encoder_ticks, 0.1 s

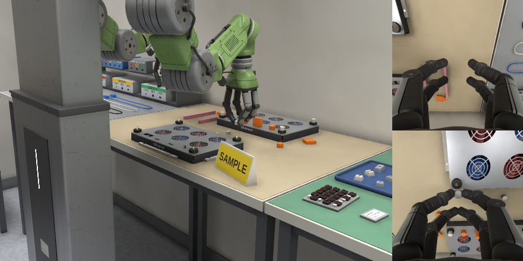R joints -21 -30 58 84 52 -139 -16, 398 -80 92, 5 0 -100, -1 100 0, 9, tips 19 -11 147, 18 14 146, -18 6 146, -18 -5 146. L joints 22 -15 63 66 117 151 4, 452 351 134, 0 0 -100, 0 100 0, 34, tips 18 25 147, 18 -25 146, -18 -25 147, -18 25 146. Torso joints 756. Base. Camera -497 -916 382, 63 73 -26, 76 -65 1
1808,1710,2705,2999,2644,463,1864,9,19,-11,147,18,14,146,-18,6,146,-18,-5,146,2303,1882,2761,2801,3378,3771,2097,34,18,25,147,18,-25,146,-18,-25,147,-18,25,146,756,0,0,2048

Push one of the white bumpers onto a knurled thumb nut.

1809,1712,2694,3001,2637,475,1855,0,19,-3,143,18,3,142,-18,-4,141,-18,4,141,2303,1881,2761,2802,3378,3771,2097,34,19,26,146,18,-25,146,-18,-25,147,-18,26,146,756,0,0,2048
